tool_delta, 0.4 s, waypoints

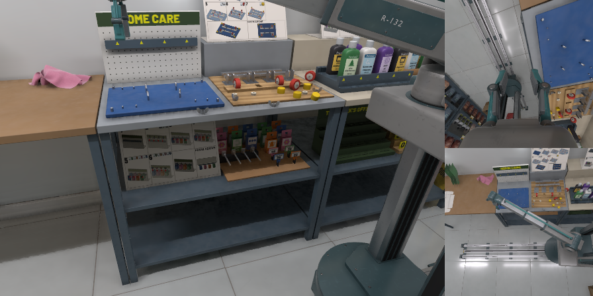R -270 118 846, 0 100 0, -5 0 100, 45. Base. Camera 1202, 1 49 87, 100 -1 0

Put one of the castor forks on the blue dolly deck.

R401636536500500545500 B500500500
